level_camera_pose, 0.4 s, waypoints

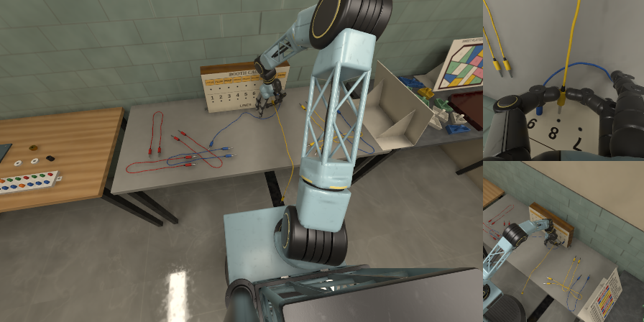R 190 698 828, 29 95 11, -92 31 -25, 7, tips 0 -18 157, 30 94 177, 0 13 159, -30 95 176. Base. Camera 781, 0 85 53, 100 0 0
R547675457529595511408531475007t500500500i500500500m500500500r500500500 B500500500

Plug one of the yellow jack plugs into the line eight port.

R547675459528595513408531475000t500511494i500501500m500481489
